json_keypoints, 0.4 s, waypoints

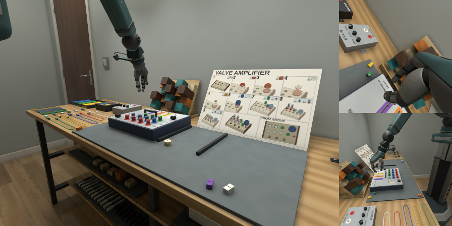R 742 -52 175, -8 1 -100, 99 -10 -8, 13, tips 15 27 124, 15 66 125, 6 44 74. Base. Camera -104 -406 266, 94 23 -23, 24 -97 -1
{"arm": {"points": [752.1, -52.9, 294.6, 726.2, -50.3, 176.3, 758.5, -53.5, 173.7], "thumb": [15.1, 27.3, 124.1], "index": [15.5, 65.8, 125.1], "middle": [6.5, 43.8, 73.8]}, "base": [0.0, 0.0, 0.000]}

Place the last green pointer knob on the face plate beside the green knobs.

{"arm": {"points": [824.2, -16.6, 309.0, 788.8, -15.0, 193.2, 821.1, -16.3, 187.9], "thumb": [15.1, 27.1, 124.1], "index": [15.4, 66.0, 125.1], "middle": [6.5, 43.8, 73.9]}, "base": [-0.1, 0.0, 0.000]}
